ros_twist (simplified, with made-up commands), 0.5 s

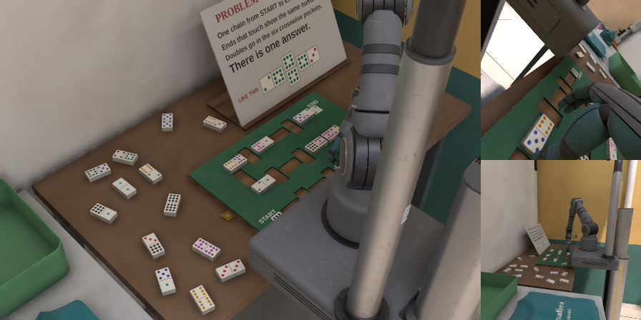R 235 -201 61, 0 0 -100, 0 100 0, 67, tips 13 -1 105, 18 79 105, 3 79 105. Base. Camera -298 670 1017, 51 -50 -70, -70 -71 0

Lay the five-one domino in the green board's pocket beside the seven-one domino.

twist: {linear: {x: 0.054, y: 0.107, z: 0.009}, angular: {x: 0.00, y: 0.00, z: -0.02}}
gripper: {position: 0.056}
thumb: {thumb_x: 0.000, thumb_y: 0.012, thumb_z: 0.000}
index: {index_x: 0.000, index_y: -0.013, index_z: 0.000}
middle: {middle_x: 0.000, middle_y: -0.012, middle_z: 0.000}
cmd_vel: {linear: {x: 0.000, y: 0.000}, angular: {z: 0.000}}
